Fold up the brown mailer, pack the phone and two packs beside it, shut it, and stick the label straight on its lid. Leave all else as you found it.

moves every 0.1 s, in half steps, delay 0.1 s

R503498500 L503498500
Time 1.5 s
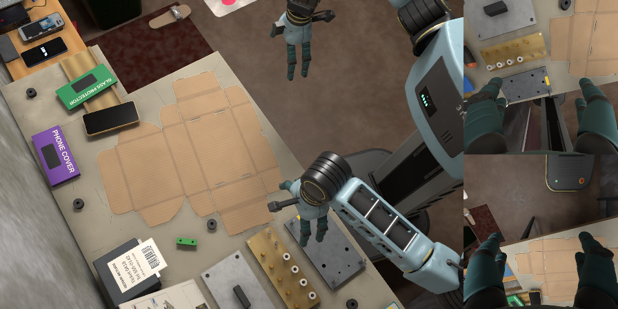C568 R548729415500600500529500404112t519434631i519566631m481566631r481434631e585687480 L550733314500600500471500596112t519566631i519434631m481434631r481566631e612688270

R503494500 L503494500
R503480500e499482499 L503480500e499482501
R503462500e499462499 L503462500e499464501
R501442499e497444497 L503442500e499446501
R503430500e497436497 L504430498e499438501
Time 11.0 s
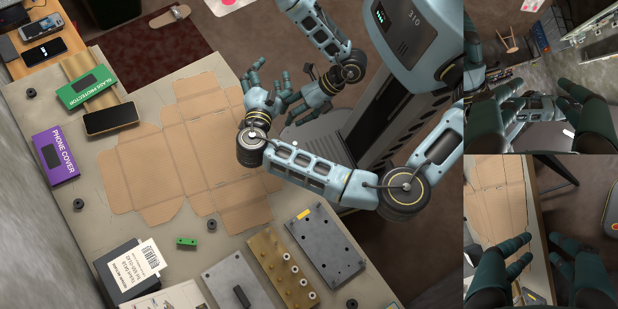C568 R555765389448583480578556529026t519479631i519521631m481521631r481479631e534681443 L532721394518512598408466521050t519533631i519467631m481467631r481533631e592698313

L346606416589390376500e542604514
L331668394575382362500e538598524
L333708401549386358500e523580532
L348704432520404366500
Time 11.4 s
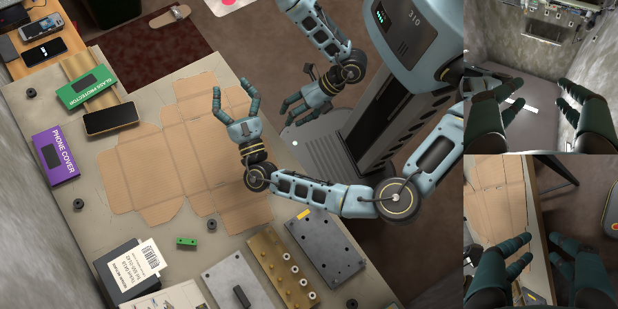C568 R555765389448583480578556529026t519479631i519521631m481521631r481479631e534681443 L508731384457471585411530465050t519533631i519467631m481467631r481533631e597714315

L373666470493426383500
L397616500474446398500
L417574514465458411500
L440544515460466417500e444478549
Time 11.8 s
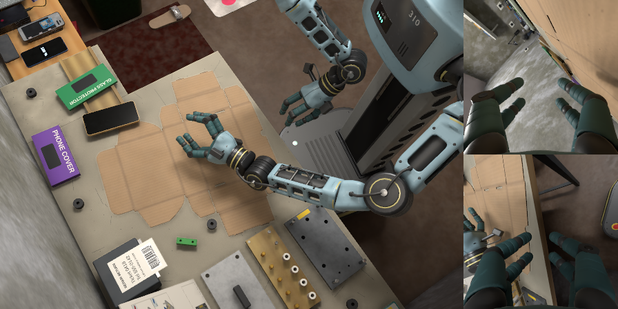C568 R555765389448583481578556529026t519479631i519521631m481521631r481479631e534681443 L484760375416510554470574439050t519533631i519467631m481467631r481533631e595720321

L464526507458470421500e443472551
L484512494457472425500e444464549
L506506476457474428500e448462545
L525502458456478430500e455462540
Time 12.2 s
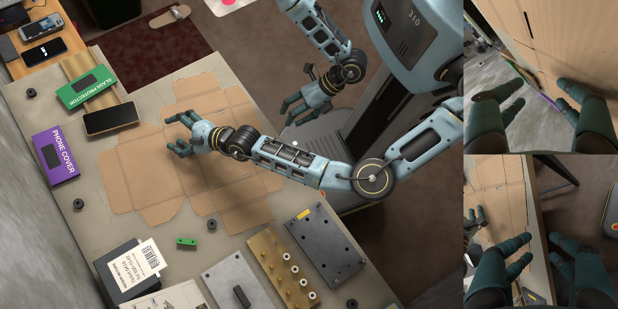C568 R555765389448583480578556529026t519479631i519521631m481521631r481479631e534681443 L476767376423555533512563423048t518531631i519467631m481467631r481533631e586717328

R501500501 L541496440456484430500e460460534
L554490430459494430500t500504501e466458528
L565482426464500432500t500502500e470458521
L570474429472508433500t500500499e474460520
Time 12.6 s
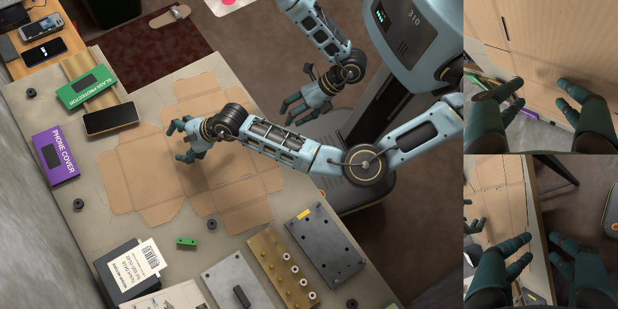C568 R555765389448583480578556529026t519479631i519521631m481521631r481479631e534681443 L481768367448585510539534414050t518533631i519467631m481467631r481533631e581711333

L572468436479512437500t500499500e479462516
L570466445486514444500e482468514
L563466458494516451500
L554468468498514460500
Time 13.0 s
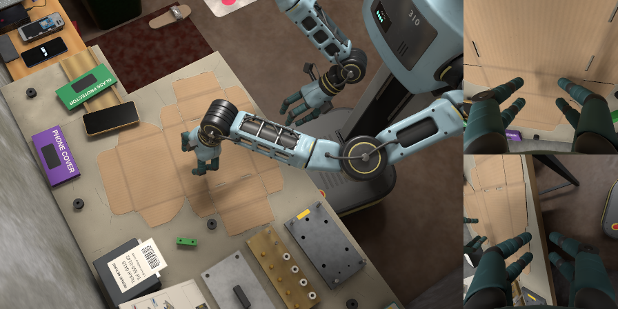C568 R555765389448583480578556529026t519479631i519521631m481521631r481479631e534681443 L493765357479598500542509410050t518533631i519467631m481467631r481533631e578705334

L543474477499512469500
L530482484500508479500
L518488492
hold
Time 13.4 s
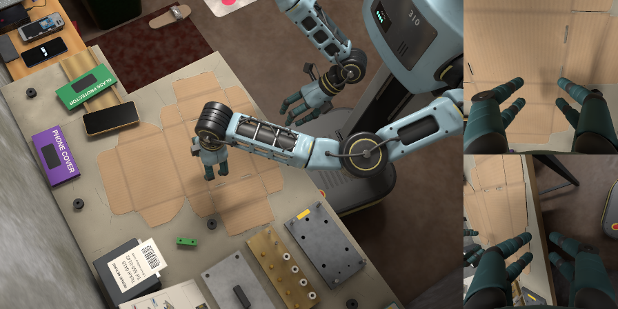C568 R555765389448583480578556529026t519479631i519521631m481521631r481479631e534681443 L500760352498600500536501407050t518533632i519467631m481467631r481533631e576702335

hold
hold
L503536500
R502500504 L501570499
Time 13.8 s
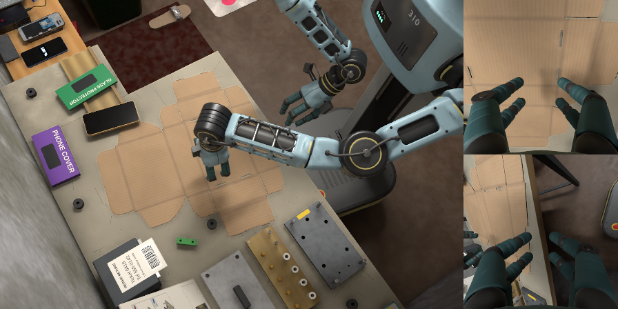C568 R555765389448583480578556529026t519479631i519521631m481521631r481479631e534681443 L501760352500600500535500407050t518533632i519467631m481467631r481533631e576702335

R503500506 L501592499
R502500507 L503584500
L503558500
R502498507 L509530502499500501500
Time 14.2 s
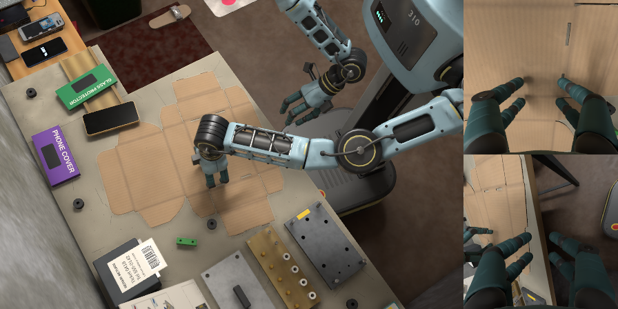C568 R555765389448583480578556529026t519479631i519521631m481521631r481479631e534681443 L501773351501600500535500407050t518533632i519467631m481467631r481533631e576706339

L525510512
R502500507 L548508522
L565506530i500500501m500500501
R502500504 L577506535
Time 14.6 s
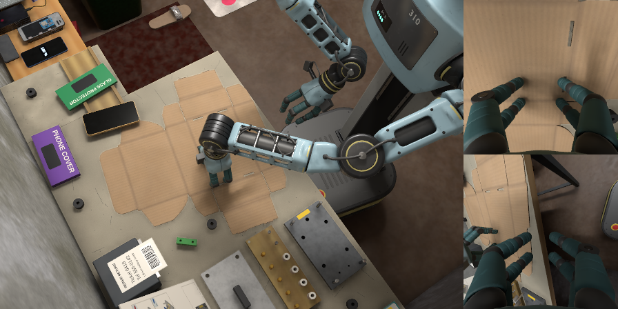C568 R555765390448583480578556529026t519479631i519521631m481521631r481479631e533681443 L504774353499600499535500407050t518533632i519467630m481467631r481533631e578708336

R503500506 L580506538
L578508536i500500501e535516456
R502500504499500501500 L558508526t500500499
L536508517
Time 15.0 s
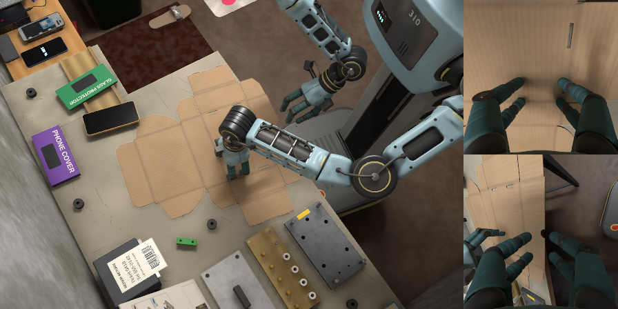C568 R555765391448583480578556529026t519479631i519521631m481521631r481479631e533681444 L515774359499600500536500407050t518533632i519467631m481467631r481533631e585712327

hold
hold
hold
hold
R493532505500496500500 L504514501
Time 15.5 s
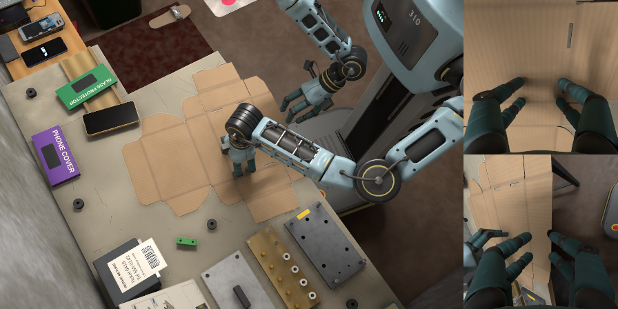C568 R555765391447583480577556529026t519479631i519521631m481521631r481479631e533681443 L518774360499600500536501407050t518533631i519467631m481467631r481533631e586712325

R487562505500494500500 L504520501t501500501
R483574504 L504522501
R483562501
R477536495 Lt501499500r500499500
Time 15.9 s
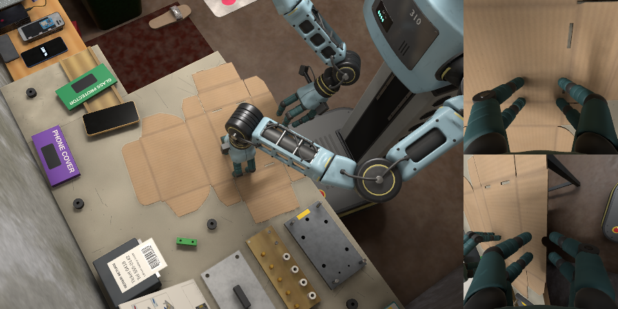C568 R553773391448583479577556531026t519479631i519521631m481521631r481479631e533684443 L518774360499600500536501407050t518534631i519467631m481467631r481534631e586712325

R471514490
R471494490
R477478493
R481464494
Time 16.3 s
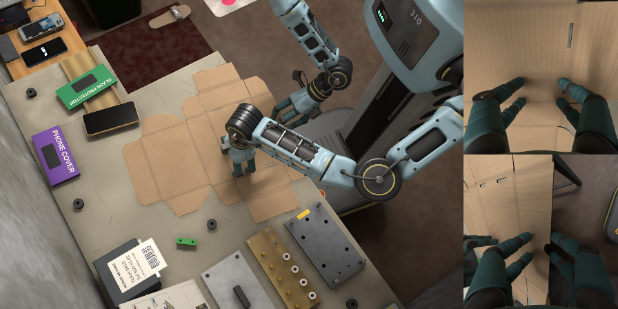C568 R550776390448583479577556531026t519479631i519521631m481521631r481479631e533686444 L518774360499600501535501407050t519534631i519467631m481467631r481534631e586712325

R483454492
R476448491 Li500499501r500498501
R470448489i500496499m500496499 Lt501498500
R464450486i500494499m500494499 Lm500499500
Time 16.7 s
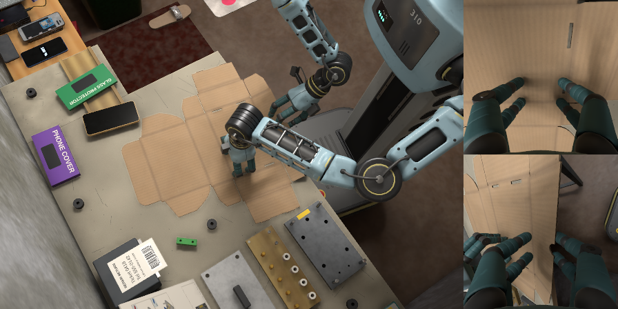C568 R547769389448583479577556531031t519479631i519526632m481526632r481479631e532682446 L518774360499600501536501407050t519534631i519467631m481467631r481534631e586712325

R461456483t500504500i500497499m500497499r500505500
R457466482
R452476481t500504500i500498499r500505500
R448488480t500504500i500498499m500498499r500505500 Lr500498501
